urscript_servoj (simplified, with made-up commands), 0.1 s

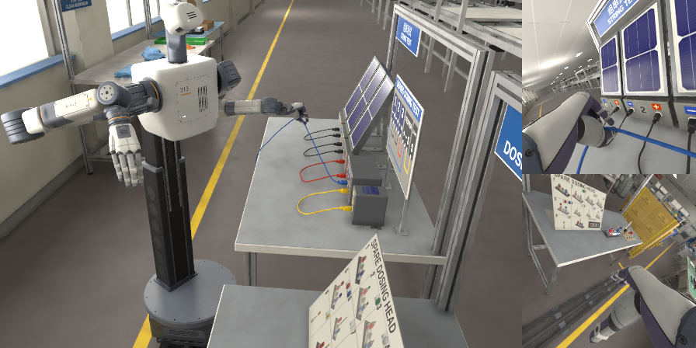R joints 107 104 -83 139 73 -89 57, 364 -422 325, 0 0 -100, 91 -42 0, 96, tips 15 -12 123, 21 106 124, 4 106 125, -13 107 122, -28 104 102. L joints -51 16 48 138 -17 -65 85, 199 619 160, 31 49 -82, 2 -86 -51, 0, tips 15 -38 124, 16 -56 125, 6 -43 74, -10 -40 66, -21 -39 59. Torso joints 781. Base. Camera 1333 -987 863, -59 67 -45, 75 66 0
right: servoj([1.8689, 1.8112, -1.4539, 2.4234, 1.2790, -1.5529, 0.9986])
right: rq_move(0)
right: set_thumb([0.015, -0.012, 0.123])
right: set_index([0.021, 0.106, 0.124])
right: set_middle([0.004, 0.106, 0.125])
right: set_ring([-0.013, 0.107, 0.122])
right: set_little([-0.028, 0.104, 0.102])
left: servoj([-0.8914, 0.2715, 0.8390, 2.4023, -0.3007, -1.1403, 1.4772])
left: rq_move(255)
left: set_thumb([0.015, -0.038, 0.124])
left: set_index([0.016, -0.056, 0.125])
left: set_middle([0.006, -0.043, 0.074])
left: set_ring([-0.010, -0.040, 0.066])
left: set_little([-0.021, -0.039, 0.059])
set_torso([0.781])
set_base([0.000, 0.000, 0.0000])

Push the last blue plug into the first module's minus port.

right: servoj([1.8694, 1.8123, -1.4533, 2.4246, 1.2796, -1.5533, 0.9986])
left: servoj([-0.8952, 0.2711, 0.8427, 2.4027, -0.2947, -1.1365, 1.4780])
left: set_thumb([0.015, -0.039, 0.124])
left: set_index([0.016, -0.056, 0.126])
left: set_middle([0.006, -0.044, 0.074])
set_base([0.000, 0.000, 0.0002])
